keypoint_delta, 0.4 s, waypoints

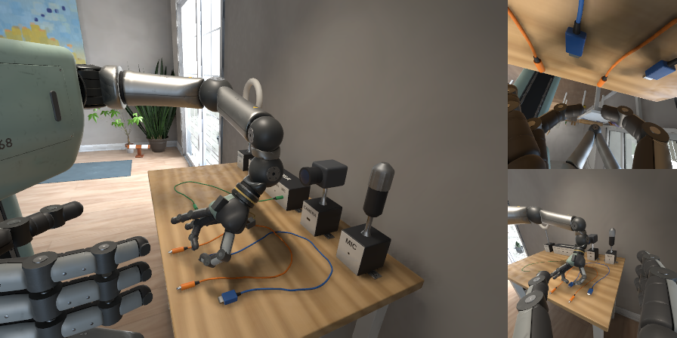R -144 153 193, 64 7 77, 77 -4 -63, 126, tips 0 -75 145, 23 74 147, 0 74 147, -23 74 147. L -99 361 420, -59 73 -35, 59 10 -80, 22, tips 0 21 129, 23 -103 129, 0 -19 131, -23 -102 129. Base. Camera 426, 2 35 93, 100 -6 0

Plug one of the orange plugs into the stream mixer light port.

R500500500500500501500500501 L494521476486509533503509533t500501500i500501500m500500500r500500500 B500500500
